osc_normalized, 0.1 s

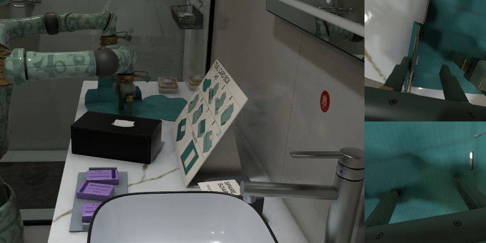R 579 -44 15, 0 0 -100, -7 -100 0, 95. L 583 103 123, 10 -10 -99, -8 -99 9, 52. Base. Camera -16 -1657 658, 43 82 -37, 89 -45 5

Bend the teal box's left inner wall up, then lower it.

[0.000, 0.000, 0.000, 0.000, 0.000, 0.000, -0.77, 0.027, 0.009, -0.007, 0.006, 0.052, -0.013, -0.09, 0.000, 0.000, 0.000]
